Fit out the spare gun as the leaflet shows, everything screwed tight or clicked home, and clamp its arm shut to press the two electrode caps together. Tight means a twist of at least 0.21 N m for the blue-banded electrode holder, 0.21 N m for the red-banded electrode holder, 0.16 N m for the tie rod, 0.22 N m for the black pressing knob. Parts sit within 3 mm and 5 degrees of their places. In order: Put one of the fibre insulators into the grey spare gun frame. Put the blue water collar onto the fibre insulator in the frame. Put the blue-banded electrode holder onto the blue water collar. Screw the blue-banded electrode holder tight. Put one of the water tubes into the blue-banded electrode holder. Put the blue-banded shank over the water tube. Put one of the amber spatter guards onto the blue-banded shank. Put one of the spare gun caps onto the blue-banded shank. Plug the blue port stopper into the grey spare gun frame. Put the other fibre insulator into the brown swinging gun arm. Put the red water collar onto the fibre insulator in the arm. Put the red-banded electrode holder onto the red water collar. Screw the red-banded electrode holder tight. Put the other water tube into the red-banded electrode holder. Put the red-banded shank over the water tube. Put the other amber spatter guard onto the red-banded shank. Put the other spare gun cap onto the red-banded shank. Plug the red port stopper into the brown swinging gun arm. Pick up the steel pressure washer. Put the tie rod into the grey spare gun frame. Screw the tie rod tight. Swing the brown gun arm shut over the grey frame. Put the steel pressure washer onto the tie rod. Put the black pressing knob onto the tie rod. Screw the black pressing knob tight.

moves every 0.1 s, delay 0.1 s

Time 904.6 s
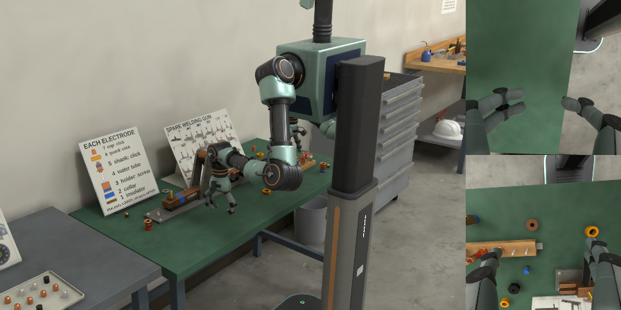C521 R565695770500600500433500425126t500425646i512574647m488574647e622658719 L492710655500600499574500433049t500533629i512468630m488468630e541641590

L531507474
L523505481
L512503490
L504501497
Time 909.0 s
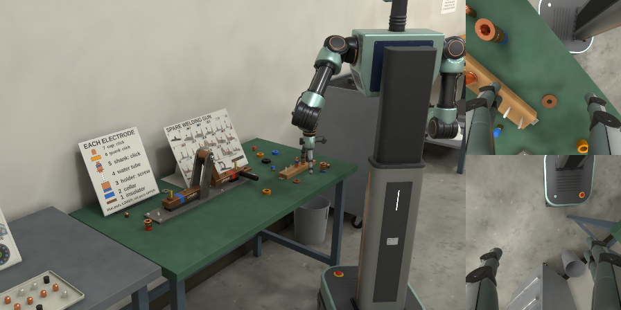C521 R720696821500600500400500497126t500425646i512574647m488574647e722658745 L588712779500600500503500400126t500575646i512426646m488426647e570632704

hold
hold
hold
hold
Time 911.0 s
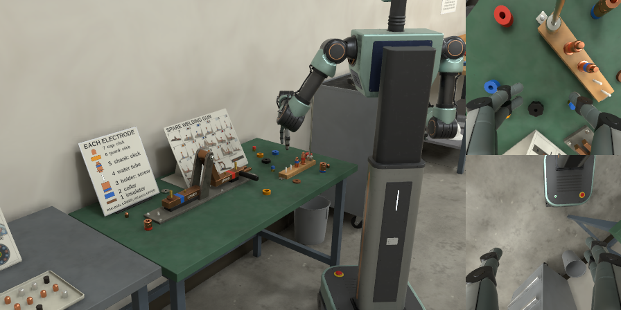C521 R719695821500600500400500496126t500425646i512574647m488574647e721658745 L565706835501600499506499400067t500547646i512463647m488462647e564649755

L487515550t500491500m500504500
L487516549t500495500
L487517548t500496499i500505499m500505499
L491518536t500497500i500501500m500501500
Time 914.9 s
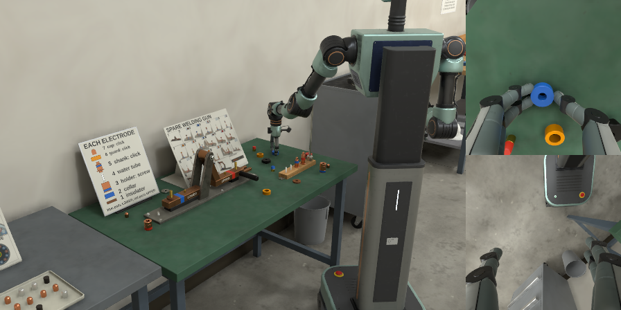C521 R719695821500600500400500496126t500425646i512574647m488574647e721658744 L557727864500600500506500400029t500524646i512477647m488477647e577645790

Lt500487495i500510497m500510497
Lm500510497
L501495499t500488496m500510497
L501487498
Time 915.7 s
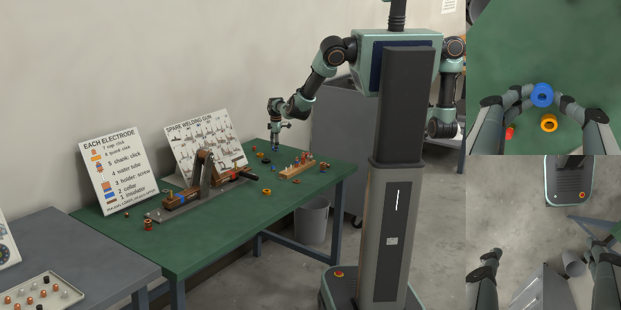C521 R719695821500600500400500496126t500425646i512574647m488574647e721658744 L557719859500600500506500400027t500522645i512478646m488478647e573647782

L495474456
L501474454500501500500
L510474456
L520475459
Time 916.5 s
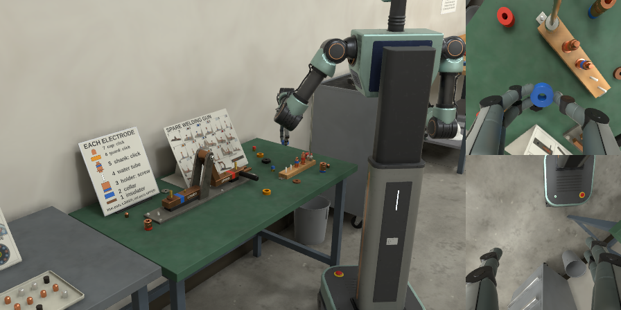C521 R719695821500600500400500496126t500425646i512574647m488574647e721658745 L570698825500600501505501400027t500522645i512478646m488478647e559645746

L536481467
L536486467
L529497473
L517512484
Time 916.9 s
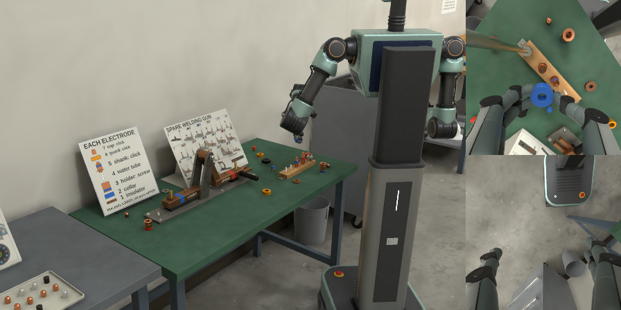C521 R719695821500600500400500496126t500425646i512574647m488574647e721658745 L583693812500600501505501400027t500522645i512478646m488478647e567648736

L507517493
hold
L500502500
hold
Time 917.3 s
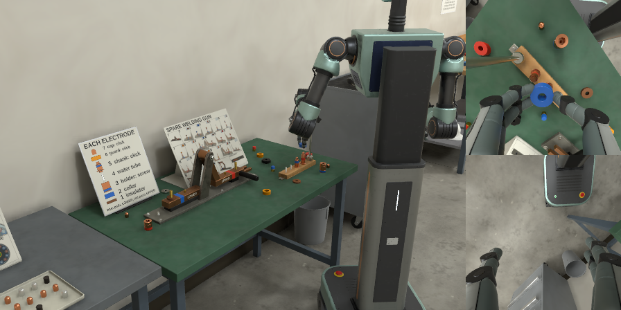C521 R719695821500600500400500496126t500425646i512574647m488574647e721658745 L585698811500600500505500400027t500522645i512478646m488478647e572649733

hold
B499502502
B495508507
L500499499 B490516515
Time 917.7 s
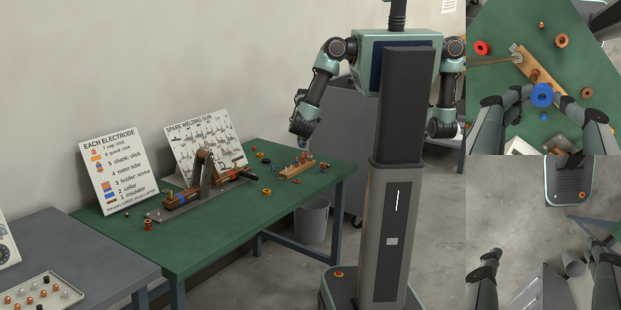C521 R718696821500600500400500496126t500425646i512574647m488574647e720658744 L584698810500600500506500400027t500522645i512478646m488478647e571650732

B485525523
B480532530
B474539536
B470545542
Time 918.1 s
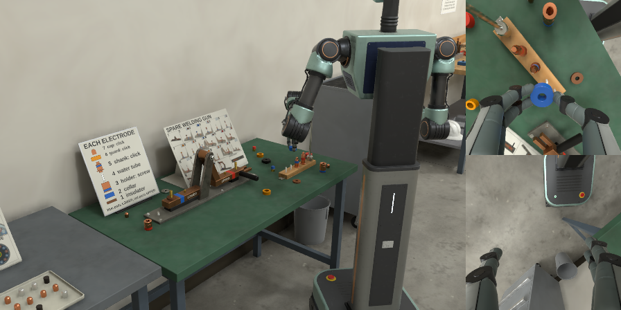C521 R698696817500600500401500487126t500425646i512574647m488574647e707658740 L566698794500600500514500401027t500522645i512478646m488478647e559649715

B467551548
B465554551
B462557554
B461558556
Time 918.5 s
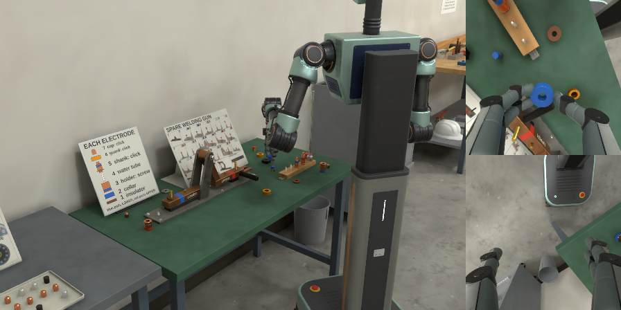C521 R664696805500600500404500473126t500425646i512574647m488574647e685658730 L537698763500600500529500404027t500522645i512478646m488478647e542649684

B461558556
B461558556
B462556553
B465552550
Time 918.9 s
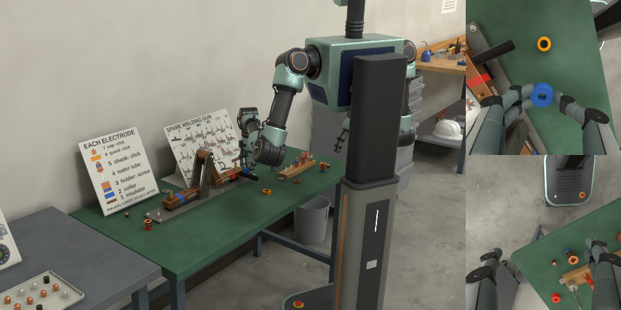C521 R630695786500600500409500458126t500425646i512574647m488574647e662658716 L511698723500600500544500410027t500522645i512478646m488478647e529649647

B469547545
B474540539
B478535533
B483528526
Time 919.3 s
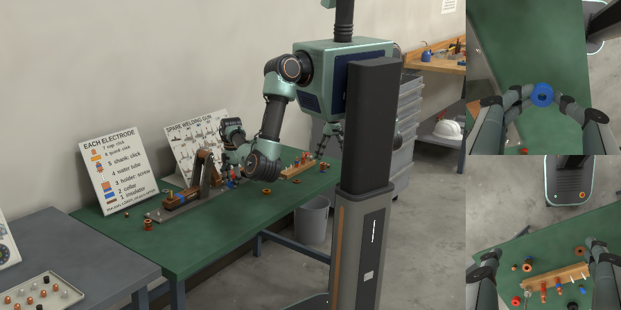C521 R607695768500600500415500447126t500425646i512574647m488574647e648658704 L496698692500600500554500416027t500522645i512478646m488478647e524650619

B487521519
Lm500511496 B492512512
hold
hold
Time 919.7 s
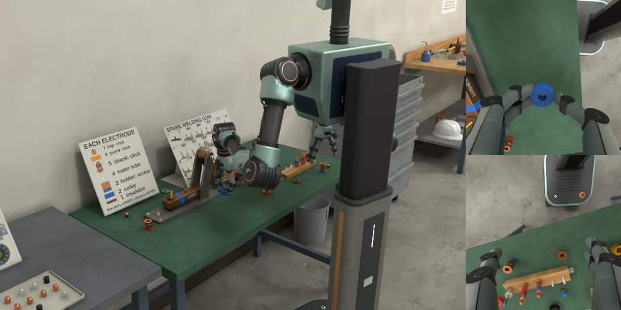C521 R600695762500600500417501444126t500425646i512574647m488574647e643658699 L492698681500600501558500418027t500522645i512478646m488478646e523650610

hold
hold
hold
hold
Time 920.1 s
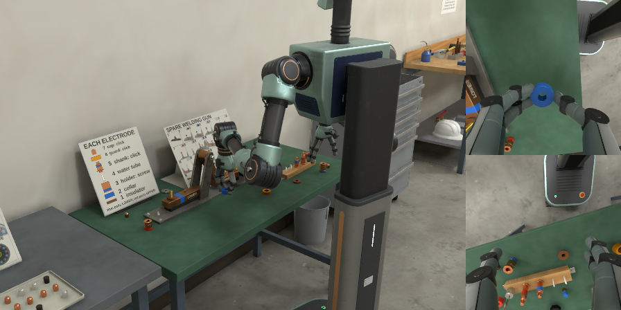C521 R601696763500600500417500444126t500425646i512574647m488574647e643658699 L493698683500600500557500418027t500522645i512478646m488478646e523650610

hold
hold
hold
L485499506
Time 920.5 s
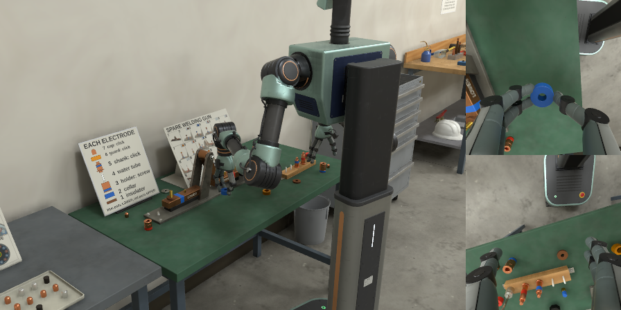C521 R600695763500600500417500444126t500425646i512574647m488574647e643658699 L493698683500600500557500418027t500522645i512478646m488478646e523650610

L468499511
L457499515
L453499516500501500500
L452498517
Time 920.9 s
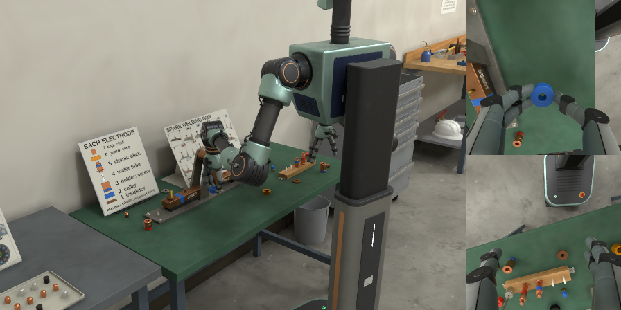C521 R600695763500600500417500444126t500425646i512574647m488574647e643658699 L476698689500600500557500418027t500522645i512478646m488478646e509648617

L452498517
L452498518
L453498517500501501500
L452498517
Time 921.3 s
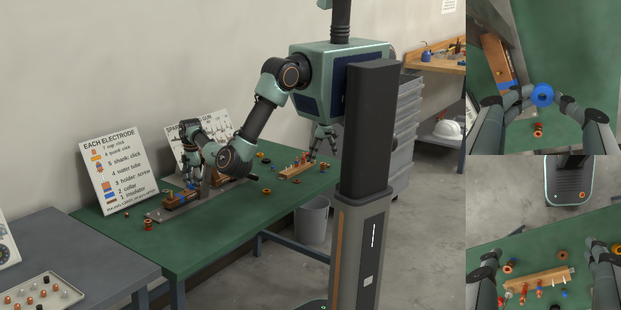C521 R600695763500600500417500444126t500425646i512574647m488574647e643658699 L455698696500600500556500417027t500522645i512478646m488478646e498647630

L454499516
L465504513
L479508508500501501500
L492506503
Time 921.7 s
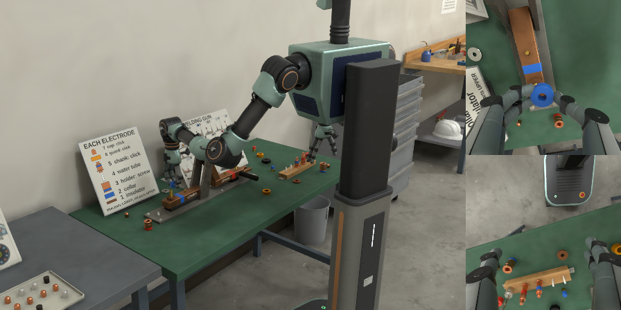C521 R600695763500600500417500444126t500425646i512574647m488574647e643658699 L440700702501600499556499417027t500522645i512478646m488478646e492644642

hold
hold
hold
hold
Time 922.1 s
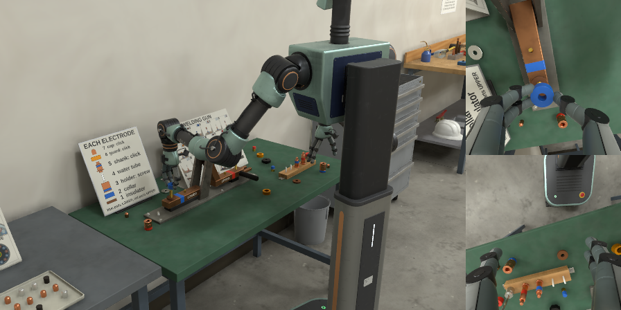C521 R600695763500600500417500444126t500425646i512574647m488574647e643658699 L439700702500600500555500417027t500522645i512478646m488478646e492644643

L497505502
L495509504
L497509504
L499507501499500500500
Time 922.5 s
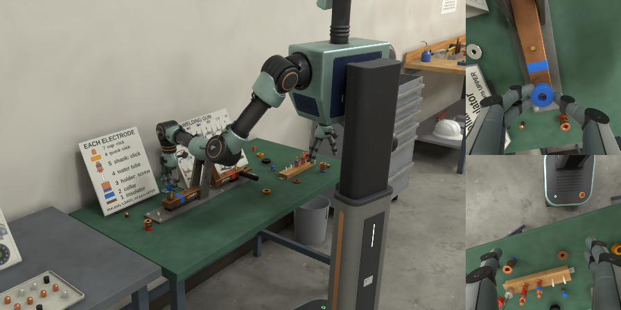C521 R600695763500600500417500444126t500425646i512574647m488574647e643658699 L438704704500600500555500417027t500522645i512478646m488478646e492644646

L501504499
L501501499
hold
hold
L501504500
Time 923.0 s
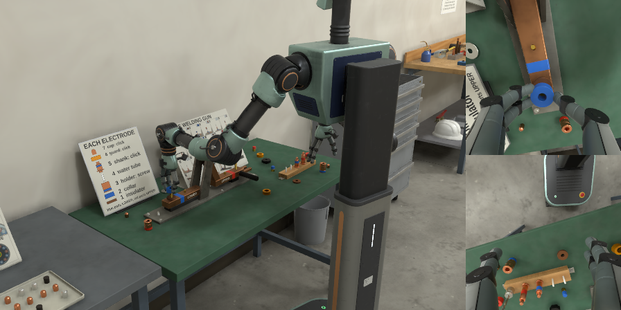C521 R600695763500600500417500444126t500425646i512574647m488574647e643658699 L437705703500600499555499417027t500522645i512478646m488478646e492644647

L501510500
L501511500
L501508500
L501506500
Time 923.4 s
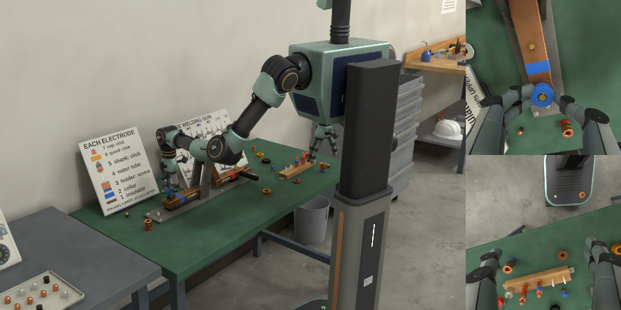C521 R600695763500600500417500444126t500425646i512574647m488574647e643658699 L437709704500600499555499417027t500522645i512478646m488478646e493645648

L501504499
L501502499
hold
hold
